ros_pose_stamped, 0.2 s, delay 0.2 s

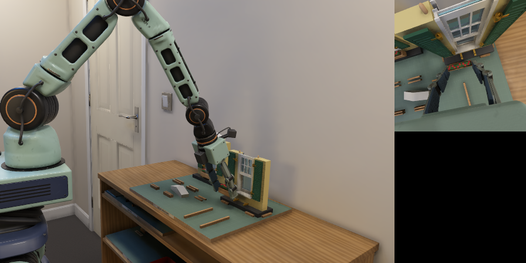R 557 -133 76, 42 3 -91, 6 -100 0, 67. Base. Camera -89 -935 451, 55 82 -18, 83 -55 3
pose: {position: {x: 0.5573, y: -0.1326, z: 0.0762}, orientation: {x: -0.976, y: -0.030, z: -0.215, w: 0.007}}
gripper: {position: 0.0671}
base: {forward: 0.0000, left: 0.0000, turn_left: 0.000}

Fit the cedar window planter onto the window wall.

pose: {position: {x: 0.5727, y: -0.1659, z: 0.0691}, orientation: {x: -0.975, y: -0.034, z: -0.218, w: 0.005}}
gripper: {position: 0.0614}
base: {forward: 0.0001, left: 0.0000, turn_left: 0.000}
